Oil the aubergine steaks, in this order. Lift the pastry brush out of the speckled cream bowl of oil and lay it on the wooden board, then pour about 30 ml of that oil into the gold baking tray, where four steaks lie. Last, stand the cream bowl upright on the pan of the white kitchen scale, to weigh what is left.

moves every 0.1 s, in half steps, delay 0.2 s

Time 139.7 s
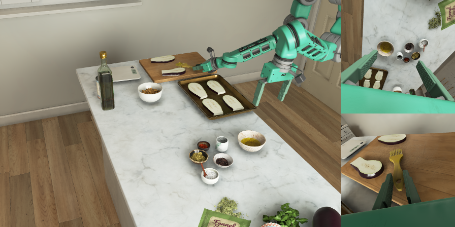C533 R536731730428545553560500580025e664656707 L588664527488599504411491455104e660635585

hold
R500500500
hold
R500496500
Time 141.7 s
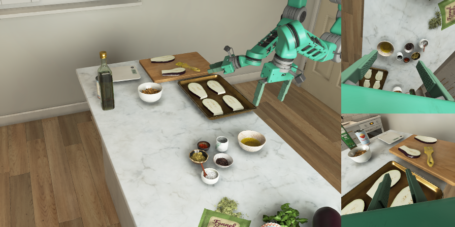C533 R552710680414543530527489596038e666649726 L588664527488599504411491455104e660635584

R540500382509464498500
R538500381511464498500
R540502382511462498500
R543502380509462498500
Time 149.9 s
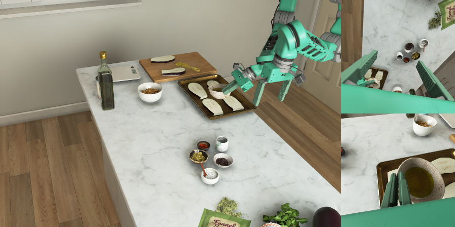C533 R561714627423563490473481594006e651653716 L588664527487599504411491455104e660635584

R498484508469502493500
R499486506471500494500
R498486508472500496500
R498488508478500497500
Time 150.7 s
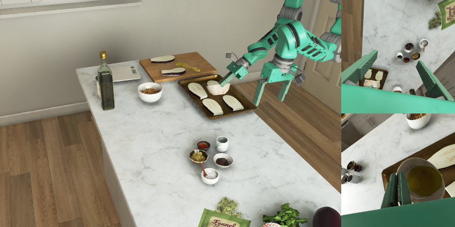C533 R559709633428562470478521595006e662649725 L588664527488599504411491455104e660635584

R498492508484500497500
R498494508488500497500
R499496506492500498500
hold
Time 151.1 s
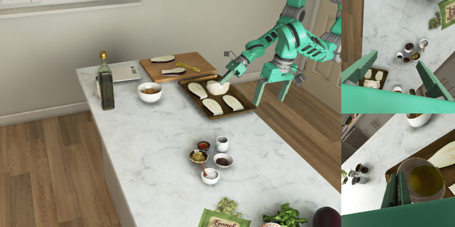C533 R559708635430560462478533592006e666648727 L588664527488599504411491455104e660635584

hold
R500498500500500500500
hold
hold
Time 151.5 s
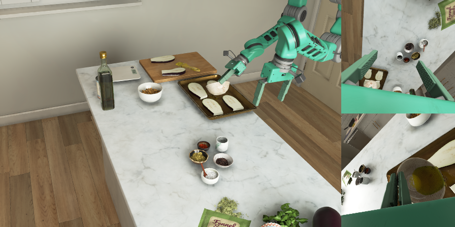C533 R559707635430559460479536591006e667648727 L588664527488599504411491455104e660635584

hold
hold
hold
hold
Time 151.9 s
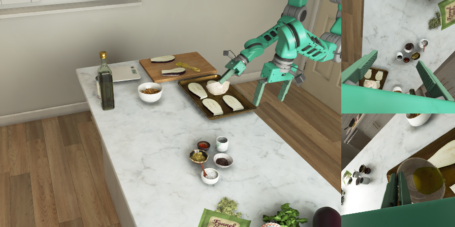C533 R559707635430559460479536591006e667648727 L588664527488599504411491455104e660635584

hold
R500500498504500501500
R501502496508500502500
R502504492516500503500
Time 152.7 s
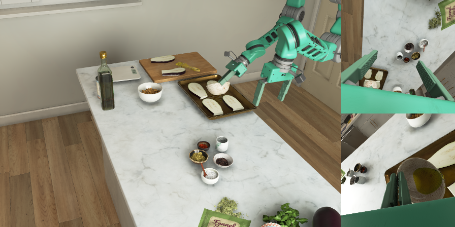C533 R559708634429562466478527594006e664649726 L588664527488599504411491455104e660635584

R502494492533500507500
R501486494533500507500
R500484498535500508500
R501480496535500508500
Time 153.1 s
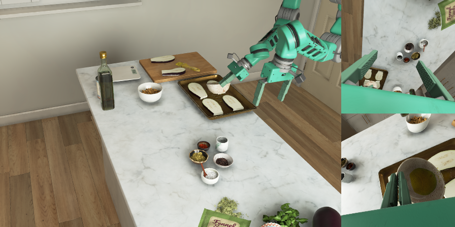C533 R559708632426564481477503597006e657651722 L588664527488599504411491455104e660635584

R500482498533500507500
R500482498531500507500
R500484498527500506500
R500486498520500504500
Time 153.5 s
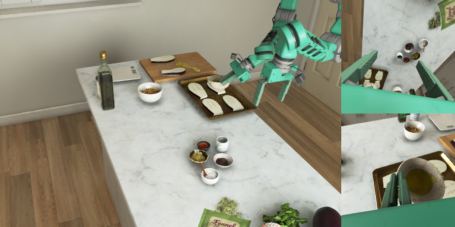C533 R559704631422563498478476595006e651651715 L588664527488599504411491455104e660635584

R500492500514500503500
hold
hold
hold
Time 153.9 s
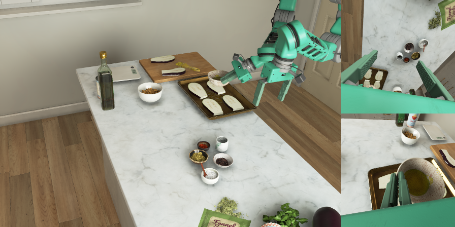C533 R560702631420560506479463590006e649652713 L588664527488599504411491455104e660635584

B501499500
B505494500
B511486500
B518478499
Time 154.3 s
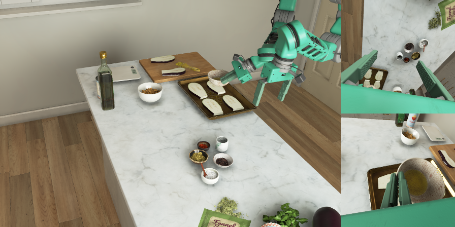C533 R560702631420560506479463591006e649652713 L588664527488599504411491455104e660635585

B525470499
B530463499
B535457499
B539453499
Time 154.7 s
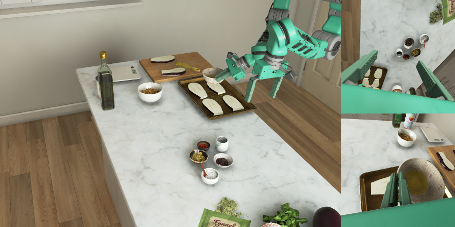C533 R552703638420560506479463591006e641652720 L580664534488599504411491455104e652635592

B541450499
B543447498
B544445498
B545444498
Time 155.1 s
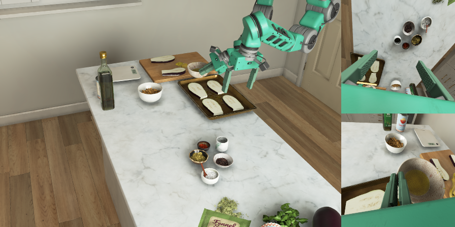C533 R533702655420560506479463591006e623652736 L561664550487599504411491456104e633635608

B544446499
B542449499
B540452499
B536456499
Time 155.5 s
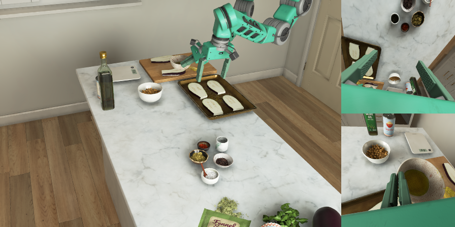C533 R511702676420560507480463591006e602652756 L539664571488599505411491456104e611635628

B532461499
B526468499
B520475499
B514483499
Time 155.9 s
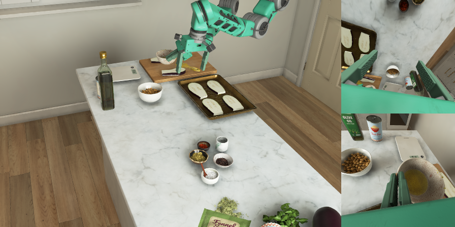C533 R493702693420560507480463591006e584652773 L520664588488599505411491456104e593635645

B508491500
hold
hold
R500498498502500500500
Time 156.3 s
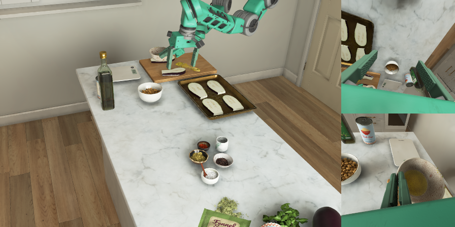C533 R485702700420560507480463591006e577652780 L512664595488599505410491456104e585635651

R500498500
hold
hold
hold
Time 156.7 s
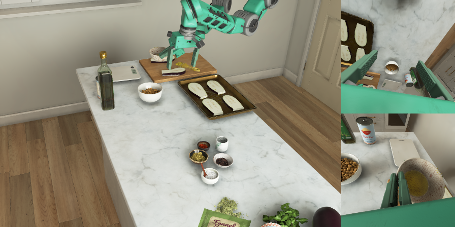C533 R486702699420560507480463591006e577652779 L513664594488599504410491456104e586635651

hold
hold
R491500494500498500500
R480500487500494500500
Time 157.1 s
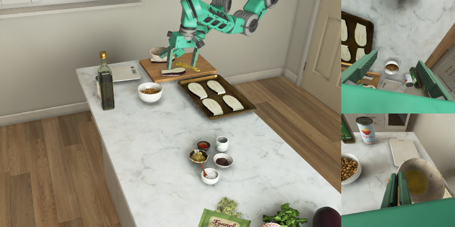C533 R486702699420560507480463591006e577652779 L513664595488599505410491456104e586635651

R460500477500490500500
R444502467500484500500
R420504462500480500500
R404506463500478500500
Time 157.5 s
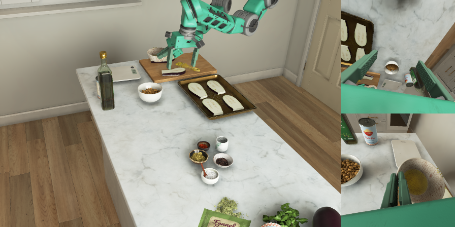C533 R482703697420560504477463590006e576652778 L513664595488599504410491456104e586635651

R396510471500480500500
R395512483500484500500
R395516502500490500500
R397518514500494500500
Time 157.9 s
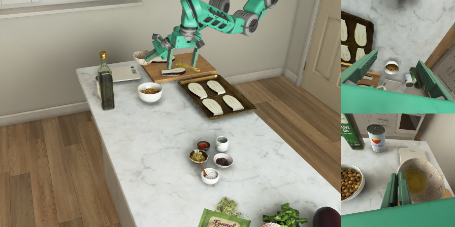C533 R464704690421561493464464586006e571653769 L513664595487599504411491456104e586636651

R398524527502496500500
R403526532
R417534531
R433542524
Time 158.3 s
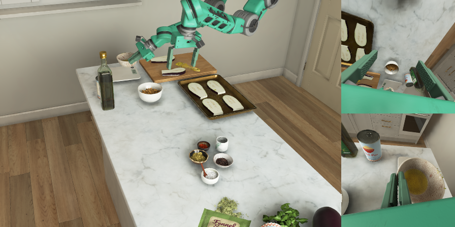C533 R443708692422561488459464584006e562653762 L513664595487599504411491456104e586636651

R458550515
R477552509
R490544506
R498530502
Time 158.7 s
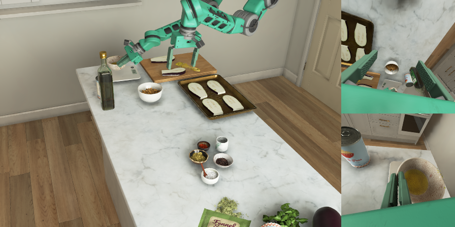C533 R429717697421561488459463584006e553652757 L513664595487599504411491456104e586636651

R500514500
R502506498500500500500
hold
hold
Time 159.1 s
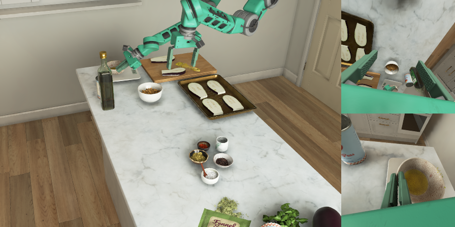C533 R427724698421561488459463584006e550652756 L513664595488599504410491456104e586635651

hold
hold
R498500502
R498504502
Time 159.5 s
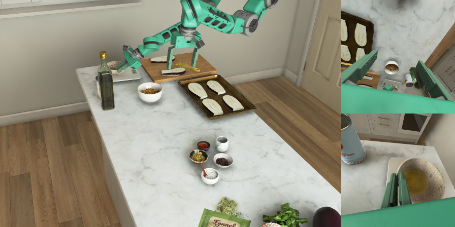C533 R428724698421561488459464584006e550652756 L513664595488599505410491456104e586635651

R500508500
R500510500
R500512500
R502498500
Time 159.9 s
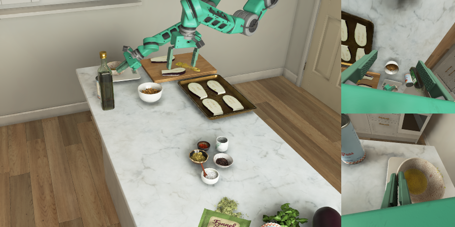C533 R427725698421561488459464584006e550652756 L513664595488599505410491456104e586635651

hold
hold
hold
R498498500
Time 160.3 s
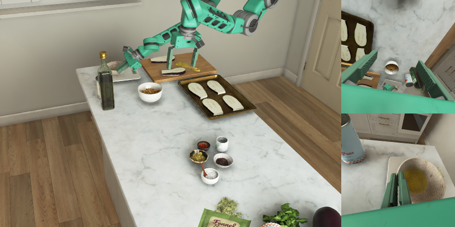C533 R428725698422561488459464584006e550652756 L513664595488599505410491456104e586635651

hold
R498500500500500500526
hold
hold
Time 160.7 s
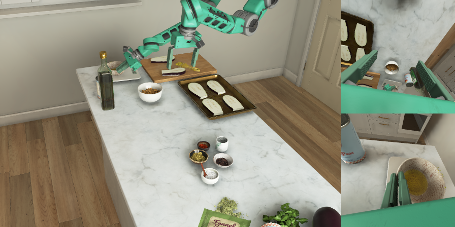C533 R428725698422561488459464584006e550652756 L513664595488599505410491456104e586635651

hold
R502500500
hold
hold
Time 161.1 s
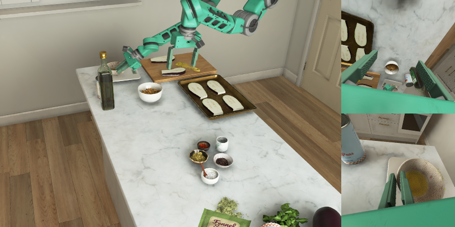C533 R427725698422561488459464584016e550652755 L513664595488599505410491456104e586635651

hold
R500498500
R501492496
R504480493
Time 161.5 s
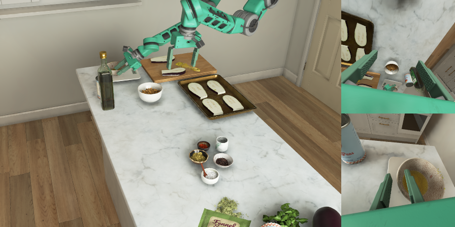C533 R427725698422561488459464584032e550652756 L513664595488599505410491456104e586635651

R507462487
R512448484
R524438483
R539434488
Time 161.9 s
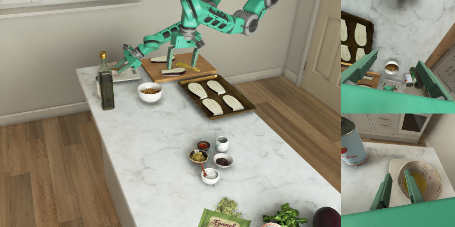C533 R429719696422561488459464584032e552652756 L513664595488599505410491456104e586635651

R561434495
R569438503
R565446504
R553454503
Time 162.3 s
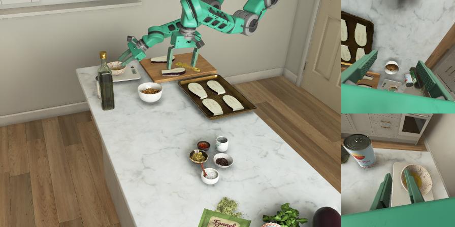C533 R436707694422561488459464584032e558652760 L513664595488599505410491456104e585635651

R534470501
R520482500
R508492502
hold
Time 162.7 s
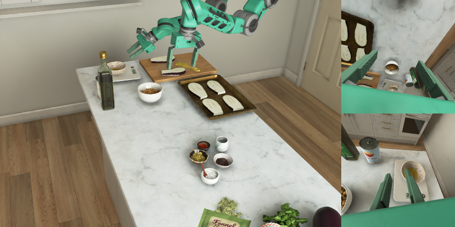C533 R447698694422561488459464584032e566652766 L513664595488599505410491456104e585635651

hold
hold
hold
hold
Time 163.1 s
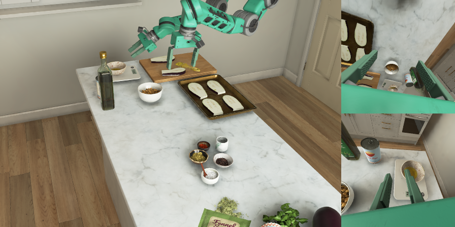C533 R448697695422561488459464584032e567652766 L513664595488599505410491456104e586635651

hold
hold
hold
hold
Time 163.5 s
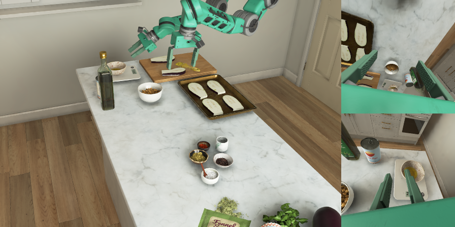C533 R448697695422561488459464584032e567652766 L513664595488599505410491456104e586635651

hold
hold
hold
hold
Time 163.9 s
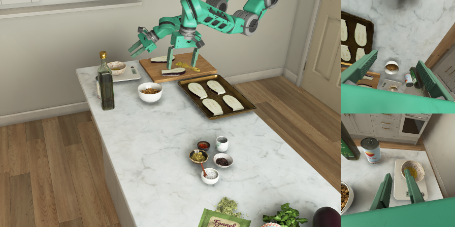C533 R448697695422561488459464584032e567652766 L513664595488599505410491456104e586635651

hold
hold
hold
hold
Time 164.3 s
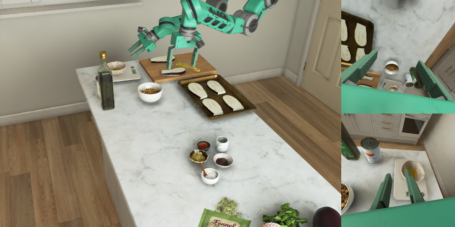C533 R448697695422561488459464584032e567652766 L513664595488599505410491456104e586635651

hold
hold
hold
hold
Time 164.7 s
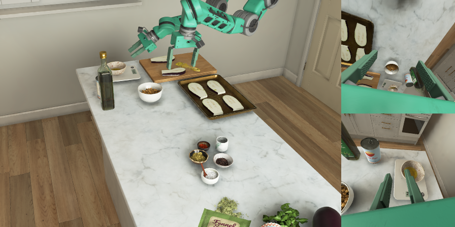C533 R448697695422561488459464584032e567652766 L513664595488599505410491456104e586635651

hold
hold
hold
hold
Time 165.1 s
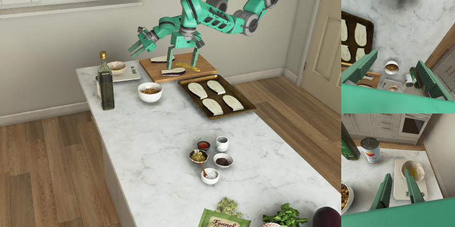C533 R448697695422561488459464584032e567652766 L513664595488599505410491456104e586635651

done
